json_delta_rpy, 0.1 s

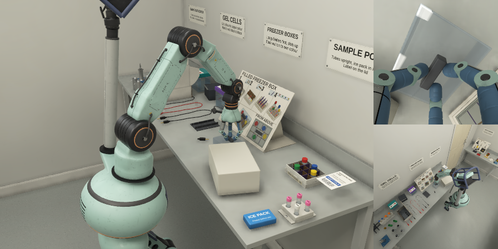R 442 134 60, -1 0 -100, 100 7 -1, 23, tips 0 -20 147, 17 10 146, -17 10 146. Base. Camera -263 -1127 813, 33 84 -43, 93 -38 -4

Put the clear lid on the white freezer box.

{"arm": {"grip": 0.11, "thumb": {"thumb_x": 0.0, "thumb_y": 1.1, "thumb_z": 0.0}, "index": {"index_x": -1.1, "index_y": -0.5, "index_z": 0.0}}}
